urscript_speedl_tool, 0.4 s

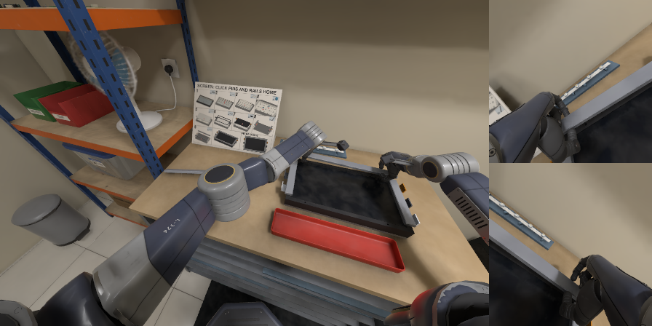R 521 452 432, 7 98 21, 31 -22 93, 12, tips 19 28 108, 18 65 107, 7 45 63, -10 43 56, -22 41 51. L 252 452 528, 6 99 14, -32 15 -94, 11, tips 17 -29 106, 18 -64 106, 6 -45 62, -10 -43 56, -22 -42 51. Base. Camera 513, 0 68 73, 100 0 0

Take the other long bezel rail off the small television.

speedl(in_tool([0.046, 0.006, -0.025, 0.03, 0.00, -0.02]), a=5) # right
rq_move(255) # right
set_thumb([-0.003, -0.003, -0.001]) # right
set_index([-0.001, 0.004, 0.003]) # right
set_middle([0.000, 0.000, 0.000]) # right
set_ring([0.000, 0.000, 0.000]) # right
set_little([0.000, 0.000, 0.000]) # right
speedl(in_tool([-0.046, 0.003, -0.026, -0.02, 0.00, -0.02]), a=5) # left
rq_move(255) # left
set_thumb([0.000, 0.000, 0.000]) # left
set_index([0.000, 0.000, 0.000]) # left
set_middle([0.000, 0.000, 0.000]) # left
set_ring([0.000, 0.000, 0.000]) # left
set_little([0.000, 0.000, 0.000]) # left
set_base([0.000, 0.000, 0.000])
